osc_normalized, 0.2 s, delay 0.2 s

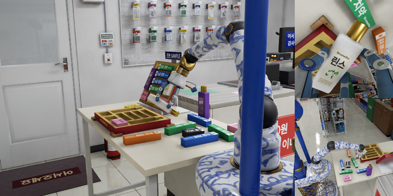R 611 13 135, 14 49 -86, -44 81 39, 70, tips 0 -43 155, 37 24 154, -36 22 154. Base. Camera -565 686 436, 88 -43 -20, -44 -90 -3

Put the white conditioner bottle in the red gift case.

[0.085, 0.098, -0.034, -0.230, -0.075, 0.397, 0.22, 0.000, 0.000, 0.000, 0.000, 0.000, 0.000, 0.000, 0.000, 0.000, 0.000, 0.000, 0.000]
